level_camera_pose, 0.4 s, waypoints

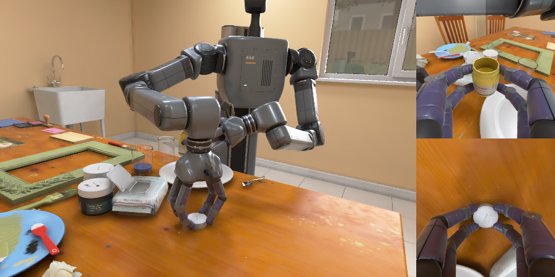R -15 368 610, 0 100 0, -89 0 -46, 29, tips 22 -24 176, 22 24 175, -22 25 175, -22 -24 175. L -50 232 784, -93 34 -13, -14 0 99, 43, tips 23 31 175, 22 -31 175, -22 -31 175, -22 32 175. Camera 1147, 1 26 97, 100 -4 0
R496592403500600500411500454029t500500500i500500500m500500500r500500500 L487558446407534487486500599043t500500500i500500500m500500500r500500500

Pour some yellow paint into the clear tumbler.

R496592402500600500411500454014t498515494i505479492m505479492r505520493 L487558446407534487486500599028t499475491i502535487m502536486r502460482
